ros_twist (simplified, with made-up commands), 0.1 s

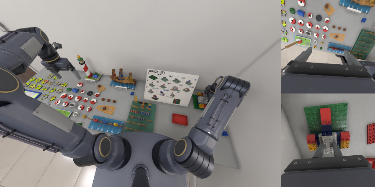R 522 -547 78, 1 0 -100, -99 13 -1, 31. L 415 454 398, 0 0 -100, 0 -100 0, 110. Base. Camera 45 4 805, 56 3 -83, 6 -100 0

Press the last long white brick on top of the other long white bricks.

right_twist: {linear: {x: 0.000, y: 0.001, z: -0.020}, angular: {x: 0.00, y: 0.00, z: 0.00}}
right_gripper: {position: 0.000}
left_twist: {linear: {x: -0.002, y: 0.003, z: 0.000}, angular: {x: 0.00, y: 0.00, z: 0.00}}
left_gripper: {position: 0.110}
cmd_vel: {linear: {x: 0.000, y: 0.000}, angular: {z: 0.00}}
